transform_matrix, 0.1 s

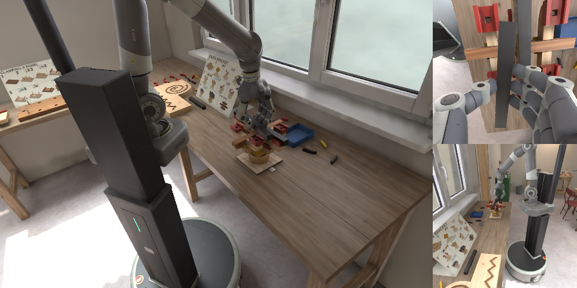R 264 -330 248, 5 -5 -100, 77 -63 7, 18, tips 0 -24 175, 30 18 178, 0 18 178, -30 17 178. Base. Camera -518 -621 754, 69 43 -58, 45 -89 -11
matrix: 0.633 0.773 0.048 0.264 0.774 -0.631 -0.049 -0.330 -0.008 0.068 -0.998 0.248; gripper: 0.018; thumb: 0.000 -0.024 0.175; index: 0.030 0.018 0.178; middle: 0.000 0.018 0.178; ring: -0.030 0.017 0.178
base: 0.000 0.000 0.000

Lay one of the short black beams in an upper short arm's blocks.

matrix: 0.517 0.854 0.050 0.272 0.856 -0.516 -0.038 -0.292 -0.007 0.063 -0.998 0.235; gripper: 0.004; thumb: 0.000 -0.001 0.166; index: 0.030 0.006 0.173; middle: 0.000 0.007 0.174; ring: -0.030 0.002 0.172
